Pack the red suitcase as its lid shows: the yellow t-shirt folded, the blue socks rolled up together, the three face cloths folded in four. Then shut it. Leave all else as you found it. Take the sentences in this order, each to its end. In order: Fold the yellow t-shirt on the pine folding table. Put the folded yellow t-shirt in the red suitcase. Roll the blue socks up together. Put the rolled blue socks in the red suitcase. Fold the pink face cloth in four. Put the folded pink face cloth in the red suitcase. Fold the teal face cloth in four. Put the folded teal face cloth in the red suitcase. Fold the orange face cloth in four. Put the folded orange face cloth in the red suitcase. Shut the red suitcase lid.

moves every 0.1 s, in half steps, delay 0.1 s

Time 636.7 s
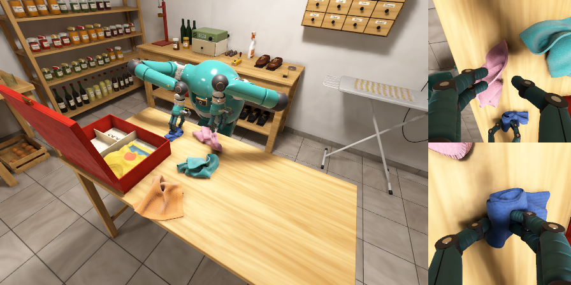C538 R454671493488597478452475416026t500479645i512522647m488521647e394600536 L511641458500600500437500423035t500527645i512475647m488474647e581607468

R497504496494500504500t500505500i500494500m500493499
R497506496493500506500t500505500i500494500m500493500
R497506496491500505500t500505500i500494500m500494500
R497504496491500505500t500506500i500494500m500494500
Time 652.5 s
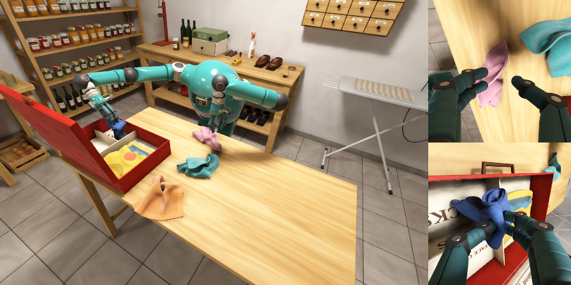C538 R379646466558574467565433463003t500491645i512511647m488510647e376618551 L511641458500600500437500423035t500527645i512475647m488474647e581607468

R522492486
R527496484501500498500
R527502484
R520510490500500500500
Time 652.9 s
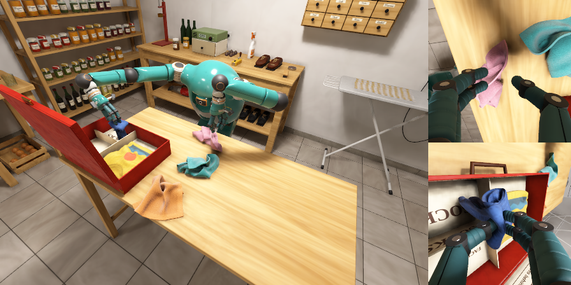C538 R385645462559574467564433463003t500491645i512511647m488510647e377618549 L511641458500600500437500423035t500527645i512475647m488474647e581607468

R509518495
R494516504
R482510509501500503500
R471506515
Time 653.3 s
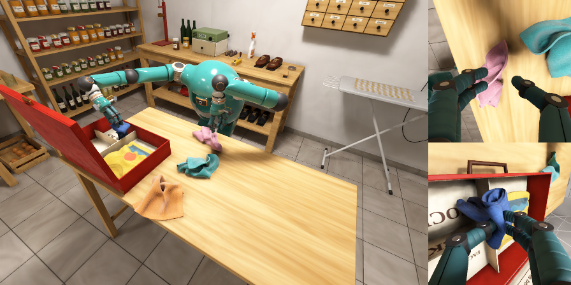C538 R385648463558574467565433463003t500491645i512511647m488510647e377619550 L511641458500600500437500423035t500527645i512475647m488474647e581607468

R467506518501500503500
R469508519503500504500
R473508516504500506500e497488507
R474510514504500506500
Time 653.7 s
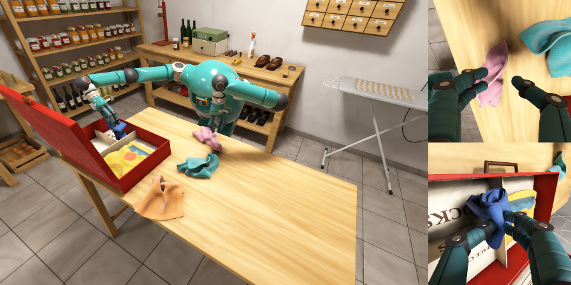C538 R378649466556577468566436462003t500490645i512511647m488510647e376619551 L511641458500600500437500423035t500527645i512475647m488474647e581607468

R475510515504500506500
R479510512505500509500
R480510510505498509500
R482510509505498509500
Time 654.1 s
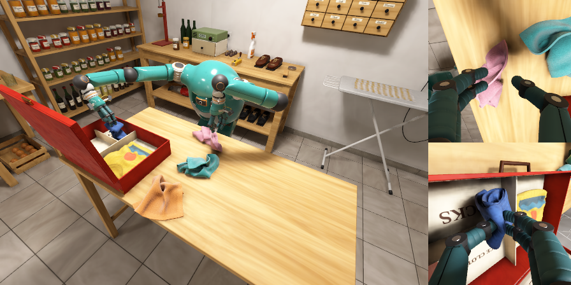C538 R373652469552581471570441460003t500490645i512511647m488510647e375618552 L511641458500600500437500423035t500527645i512475647m488474647e581607468

R485512508506500511500
R488512508506500511500
R488510508507500510500
R491508505505500509500
